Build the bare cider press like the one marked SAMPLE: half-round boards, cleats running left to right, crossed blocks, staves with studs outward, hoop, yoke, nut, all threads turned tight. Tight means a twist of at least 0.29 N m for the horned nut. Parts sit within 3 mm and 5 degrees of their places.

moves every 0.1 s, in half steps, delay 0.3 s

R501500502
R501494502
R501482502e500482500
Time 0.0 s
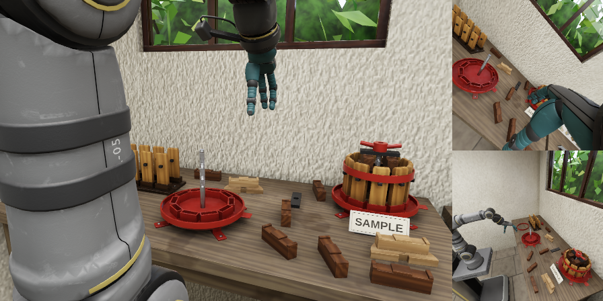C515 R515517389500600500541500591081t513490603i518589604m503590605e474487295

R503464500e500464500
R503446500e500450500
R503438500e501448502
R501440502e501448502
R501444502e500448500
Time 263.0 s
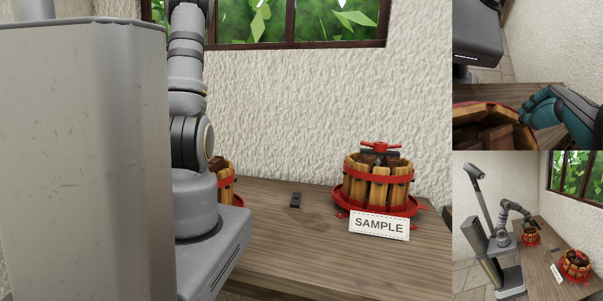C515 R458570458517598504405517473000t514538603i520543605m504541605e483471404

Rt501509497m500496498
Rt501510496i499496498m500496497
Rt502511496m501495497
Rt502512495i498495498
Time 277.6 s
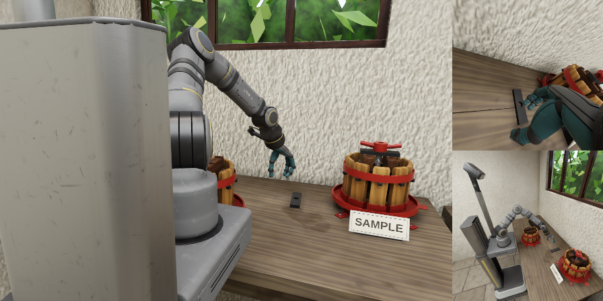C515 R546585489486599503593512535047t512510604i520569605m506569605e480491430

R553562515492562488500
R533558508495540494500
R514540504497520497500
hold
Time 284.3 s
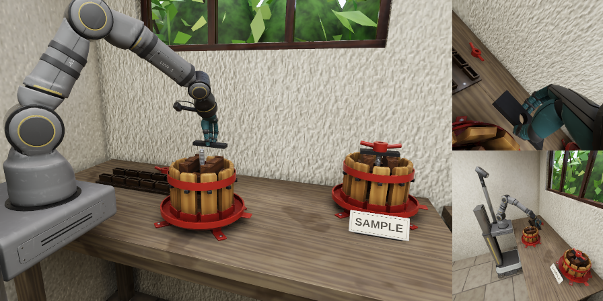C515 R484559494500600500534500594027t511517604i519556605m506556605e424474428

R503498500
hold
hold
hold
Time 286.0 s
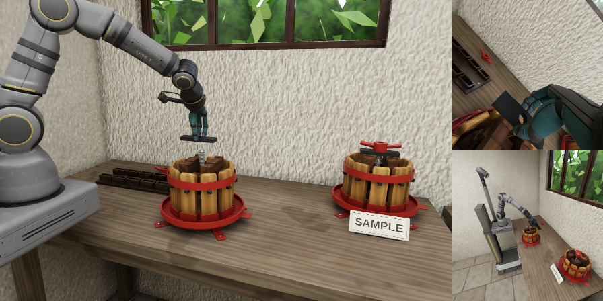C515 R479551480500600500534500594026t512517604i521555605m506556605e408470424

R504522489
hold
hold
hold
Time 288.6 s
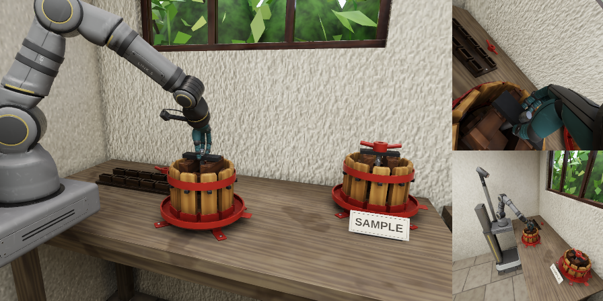C515 R482561465500600500533500594027t513516604i521555605m506555605e413472423

Rt500507499i499497499m500497499
Rt500499500i500501500m500501500
Rt500499500i500501500m500501500
Rt500498500i500502500m500502500
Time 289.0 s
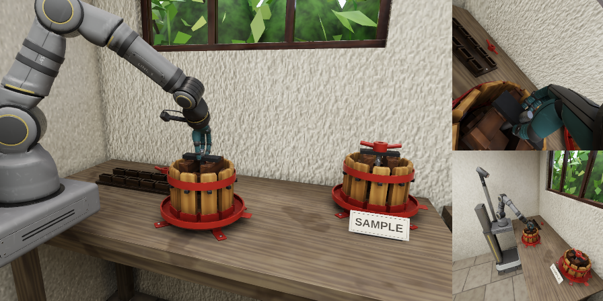C515 R482562465500600500533500594027t513516604i521555605m506555605e413472423

R500496503t500498500i500502500m500502500
R500478503t500495500i500507500m500507500
R500458503t500498500i500505500m500505500
R500444503t500495500i500509500m500509500
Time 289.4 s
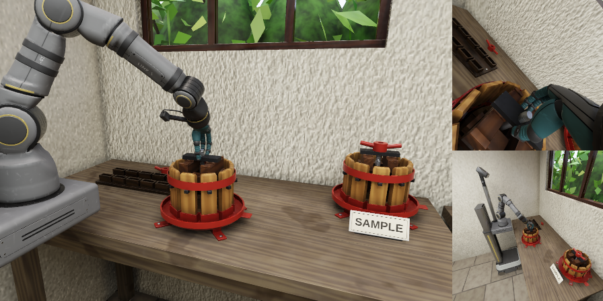C515 R482561465500600500533500594032t513514605i521558606m506558606e413472423

R495444510t500493500i499511500m500511500
R485464532498502501500t500495500
R473488560
R458518595497504503500
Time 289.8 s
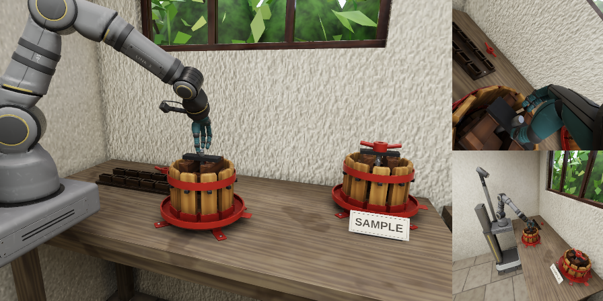C515 R482555466500600500533500594043t513510605i521565606m506565606e411471422

R446536618497506503500
R439550632497506503500
R436556637498506501500
R436558637497506500500
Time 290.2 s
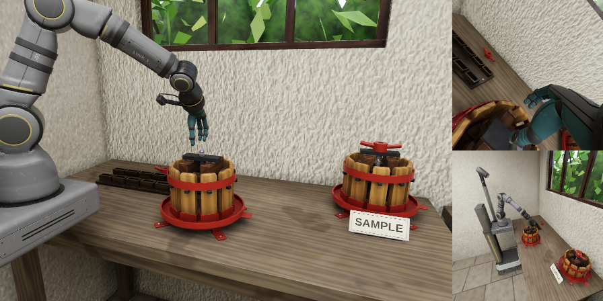C515 R477553477499600499534501594055t513506605i520573606m506573606e408470423

R435560639498506501500
R435560639498506501500
R436562637498506501500
R435562636500506500500
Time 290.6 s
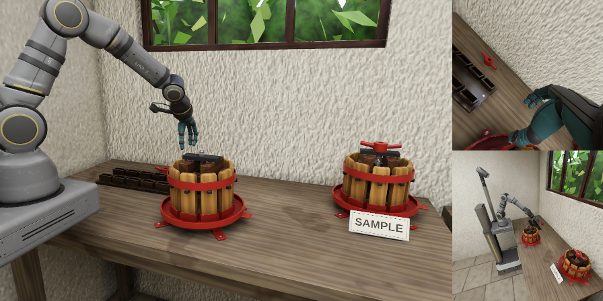C515 R466563500498600497538504592055t513506605i520573606m506573606e409473432

R435562636500506500500
R435564636502506499500
R436566634502506499500
R435568633503508497500
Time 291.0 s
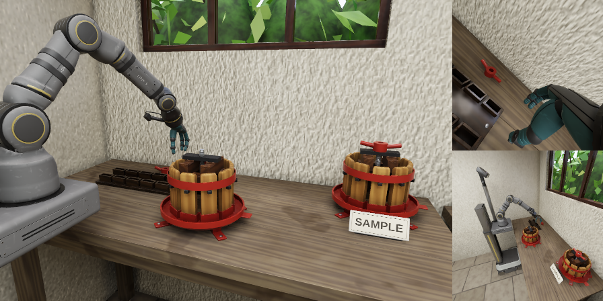C515 R455574524497600496541505591055t513506605i520573606m506573606e408481448

R437568629505508496500
R442568619506508495500
R450568604506506495500
R463562574505504496500
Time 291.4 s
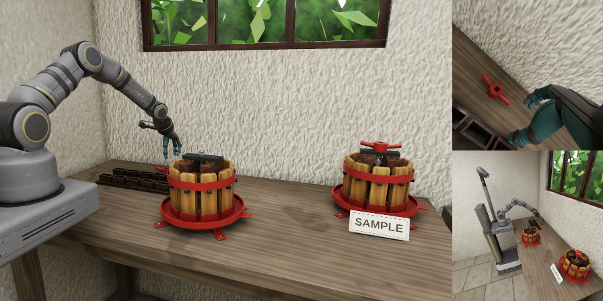C515 R443585548497600496545505589055t513506605i520573606m506573606e401495465

R477552544
R492532518503502497500
R500516506
hold
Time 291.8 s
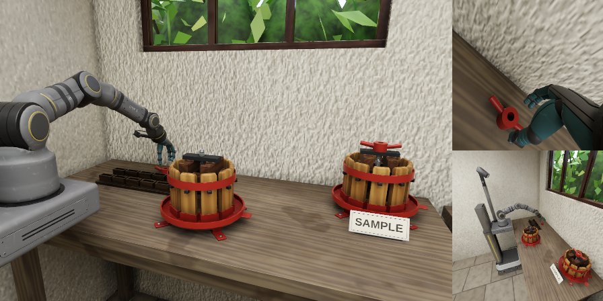C515 R435596564499600499548502588055t513506605i520573606m506573606e394515476

hold
hold
R502498499
hold
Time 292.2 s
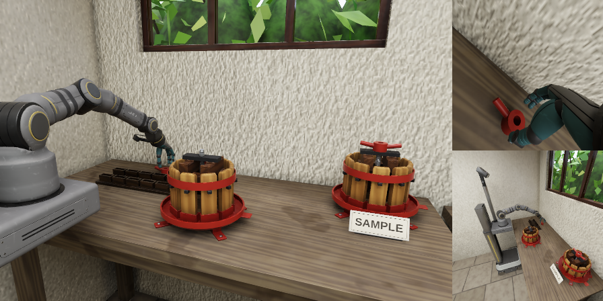C515 R433600566500600500548500588055t513506605i520573606m506573606e393521477

R503496497
hold
hold
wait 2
R502514499501500502500
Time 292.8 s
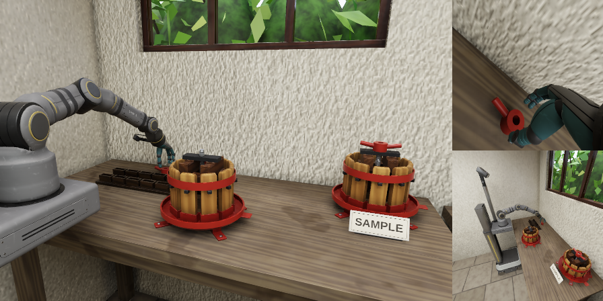C515 R434600566500600500548500588055t513506605i520573606m506573606e393520477

R502528499t500503500i500499500m500497500
R502540499t500506500i500496500m500495500
R500540500
R500528500t500505500i500496500m500495500
Rt500504500i500496500m500494500
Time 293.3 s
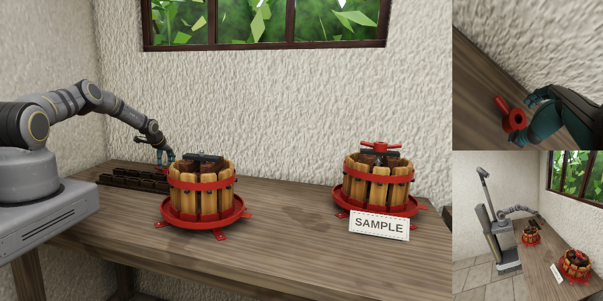C515 R434603566500600500548500587053t513507605i520573606m506572606e394521477

Rt500504500i500495500m500494500
R502500499t500499500i500495500m500494500
Ri500495500m500494500
Ri500494500m500494500
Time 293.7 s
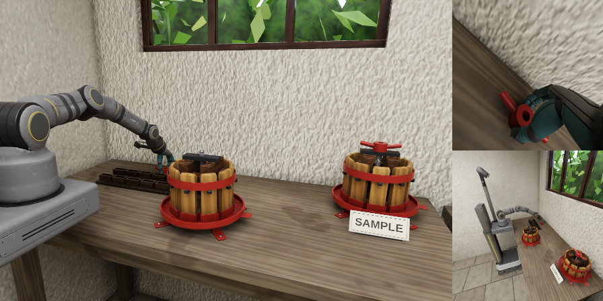C515 R434607566500600500548500588042t513512605i520567606m506565606e395525477

Ri500494500m500494500
Ri500494500m500499500
Ri500494500m500500499
hold
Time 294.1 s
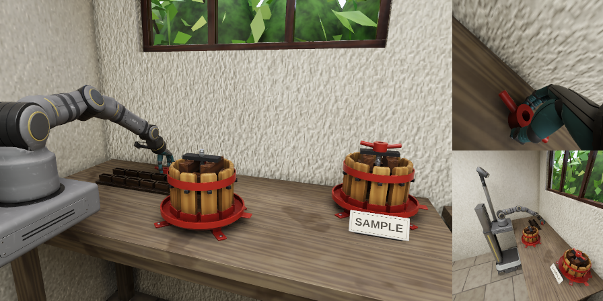C515 R434607566500600501548500588037t513511605i520561606m506559606e395525477

Rt501511499i499495499m499493498
R500500500t501521497i499492497m499489497
Rt502528494i498489496m499487496
R500500500t502523495i499490496m500490496
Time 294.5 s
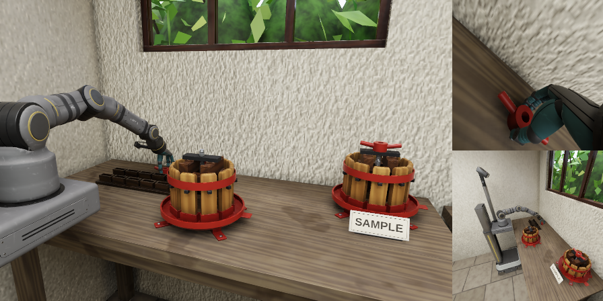C515 R434607566500600501548500588036t513509605i520557606m506558605e395525477

Rt502518497i499492498m500492497
hold
hold
hold
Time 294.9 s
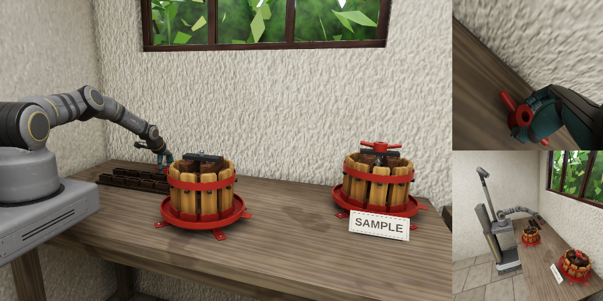C515 R434607566500600500548500588031t513512604i520556605m505556605e395526477

hold
hold
R502500499
hold
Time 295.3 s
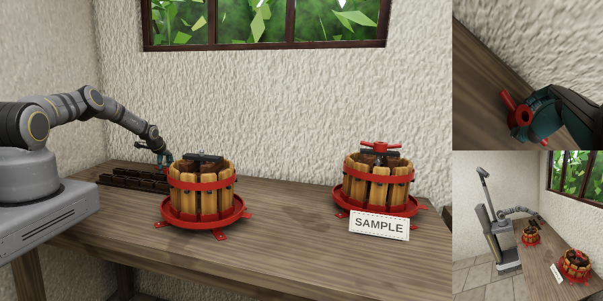C515 R434607566500600500548500588031t513512605i521557605m505555605e395526477

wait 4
R502478496498500501500
R506456489
R525432465497498503500t500519496i498491497
R546420437498498504500t501521496i498489497m500491497
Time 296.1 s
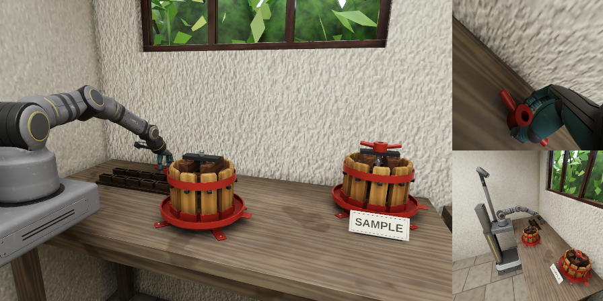C515 R434607566500600500548500588031t513512605i521557605m505555605e395525477

R565416407497498505500t501524495i498488496m500490496
R575416388495496507500t501525494m499489495e550380438
R580420375
R581424374498498504500
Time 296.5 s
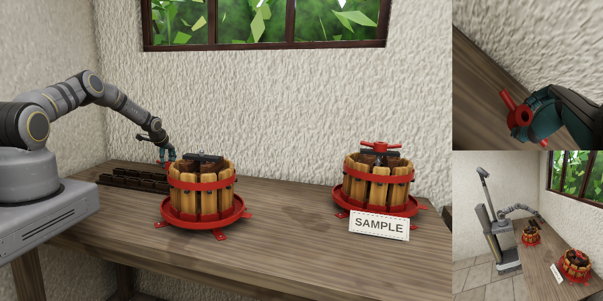C515 R439597559498600499548502588031t513513604i520557605m506555605e396514475

R576430376502500499500
R566436387503502495500
R553448409505502493500
R539462435503504495500
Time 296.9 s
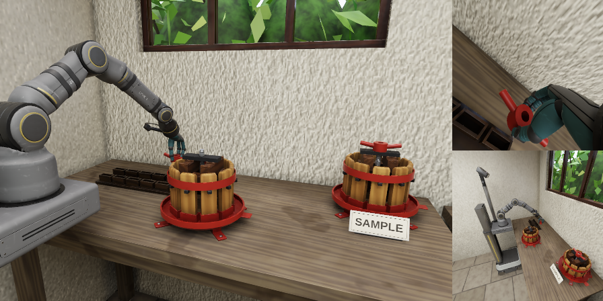C515 R450585541496600498546504588030t512513604i520556605m504555605e405495463

R521478463
hold
hold
R502498499
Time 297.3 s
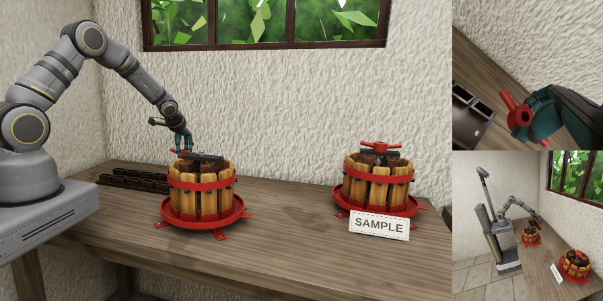C515 R461576523499600500548500588030t512513604i520557605m504555605e411484450

hold
B499500500
B490501500
B476503500
B464505500
B462505500
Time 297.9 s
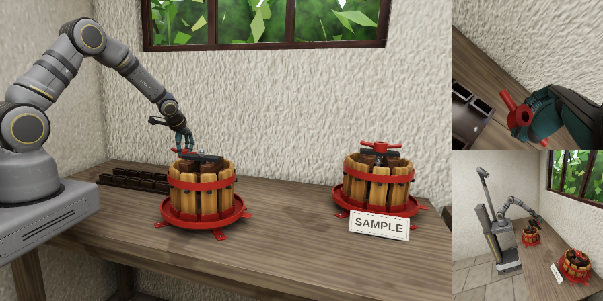C515 R461575522499600500548500588030t512513604i520557605m504555605e411482449

B471503500
hold
hold
hold
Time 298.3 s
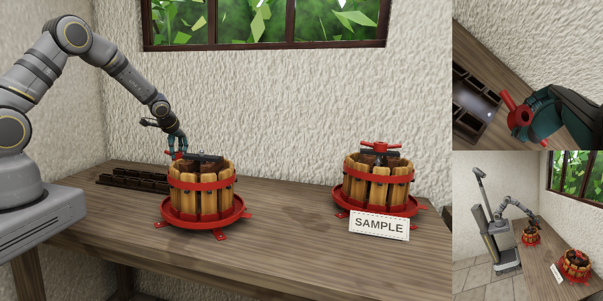C515 R455575511499600500548500587030t512513604i520557605m504555605e405482438

hold
hold
hold
hold
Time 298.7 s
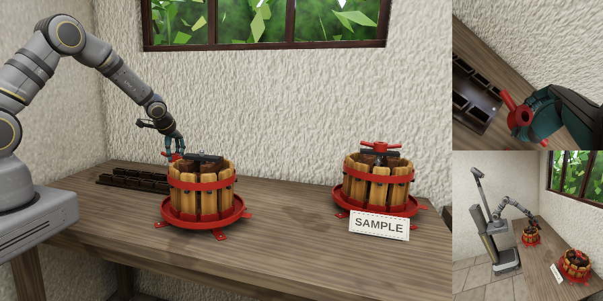C515 R454575509499600500548500588030t512513604i520557605m504555605e404483435

R511484482500496500500
R524468463500490500500
R543444434500476500500
R557428413500462500500
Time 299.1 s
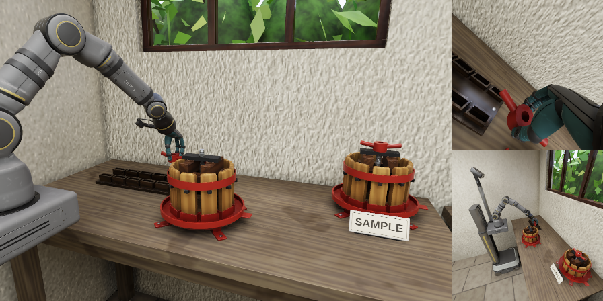C515 R454575509499600500548500588030t512513604i520557605m504555605e404482435

R570414392500448500500
R578408379500438500500
R581410374502434499500
R580416375500436500500
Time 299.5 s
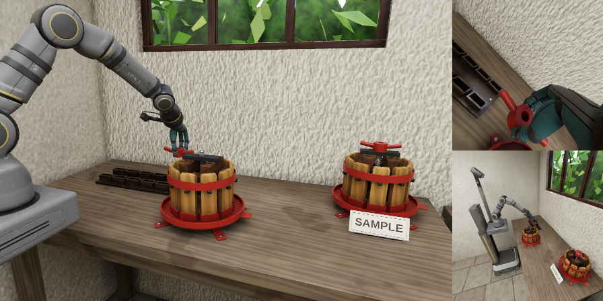C515 R462566497499600500535500594030t512513604i520557605m504555605e407479426

R570434389500444500500
R556454409500452500500
R538486440500466500500
R522508465500480500500
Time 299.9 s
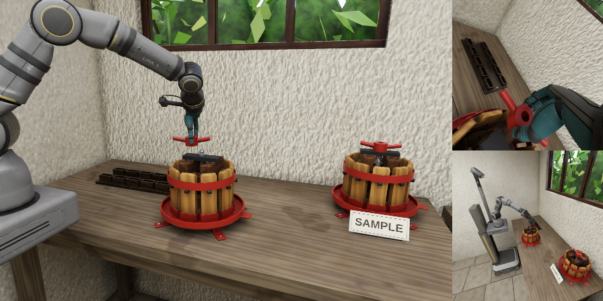C515 R475551476500600500498500600030t512513604i520557605m504555605e414478414

R511516485
hold
hold
hold
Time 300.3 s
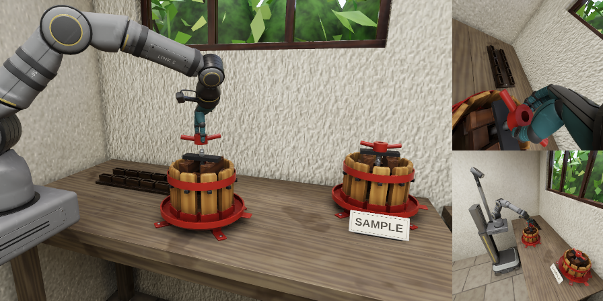C515 R482549466500600500478500598030t512513604i520557605m504555605e420482411

hold
hold
hold
R497498503
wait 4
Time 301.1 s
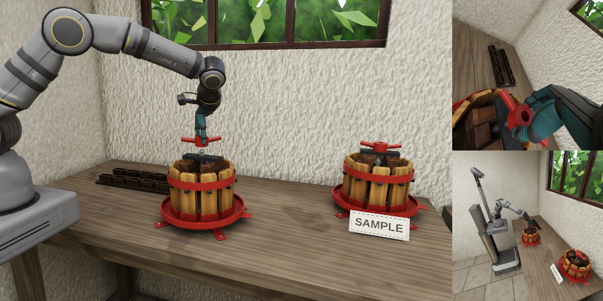C515 R482550465500600500478500598030t512513604i520557605m504555605e421483411

R501502502498494501500
R503506503498488501500
R503510503498488501500t502524494i498487496m501489496
R501510502498490501500
R500512500
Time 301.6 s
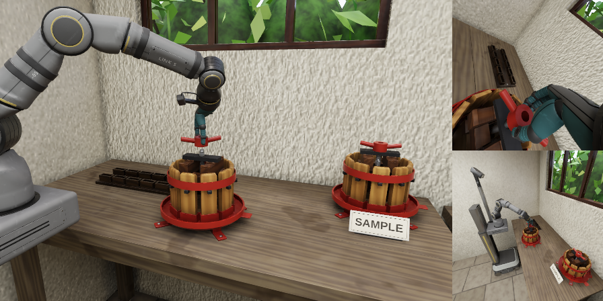C515 R482550466500600500477500597030t512513604i520557605m504555605e421483411

R498514501
hold
hold
R500500500
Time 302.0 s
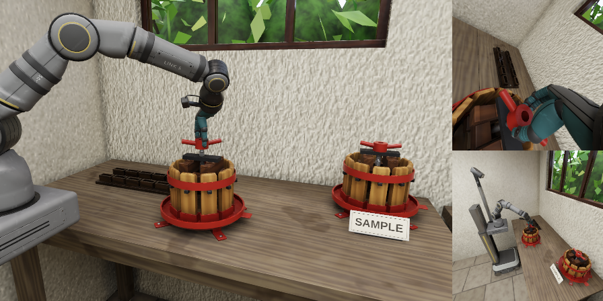C515 R482552466499600499471500596031t512513604i520557605m506555605e424485412

hold
hold
R500498500500514500500
R500498500500532500500
R502498499500556500500
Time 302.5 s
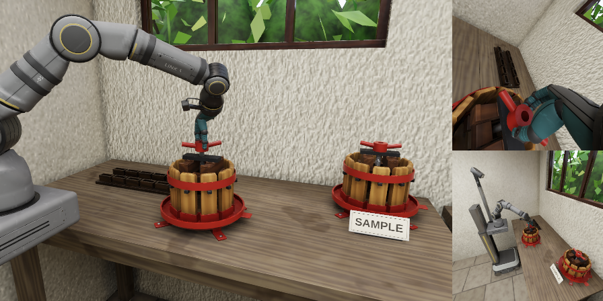C515 R482554466499600499471500596031t512513604i520556605m506556605e424486412

R502498499500576500500
R502498499500594500500t504524494
R502500499498606501500
R500500497498612501500
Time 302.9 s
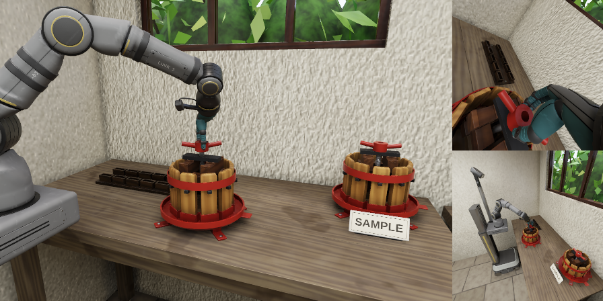C515 R482554466499600500492500600031t511513604i520556605m506556605e421483411

R500500497497614500500
R497500497497612500500
R497500497500608500500t505524494
R496502498500606500500
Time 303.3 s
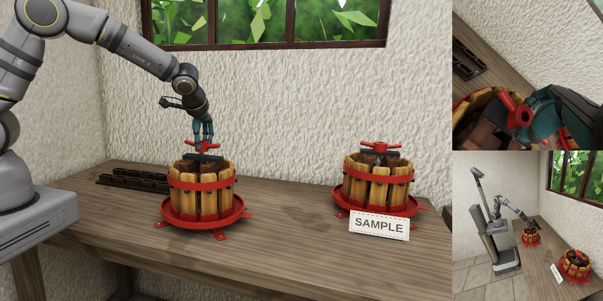C515 R483554465498600500552501585031t511513604i520557605m506556605e410475411

R497502500500606500500e436518597
R497500500497600500500
R496498501497590497500
R497498503497570497500
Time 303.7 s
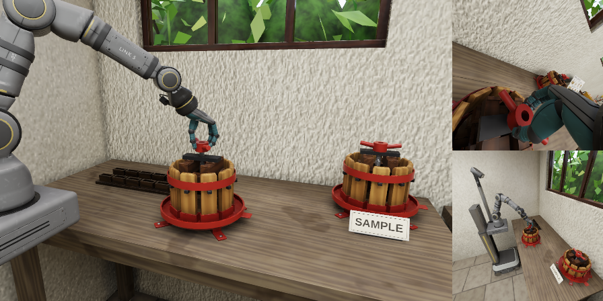C515 R483554465498600501593501536031t512514604i520557605m506556605e398472419

R497498503499550498500t504521495i498488496m499489495
R498498504498530501500t502510499i499494499m500495498
Rt500499500i500501500m501500500
Rm500501500
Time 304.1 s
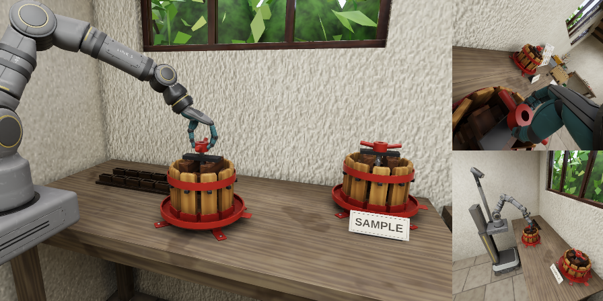C515 R483554464500600502599500486031t512514604i520557605m506556605e390477435

Rt501498500i500502500m500501500
R500498503t501498500i500502500m500502500
R500496503t501496500i500503500m500503500
R500490500t501493500i500511500m500513499
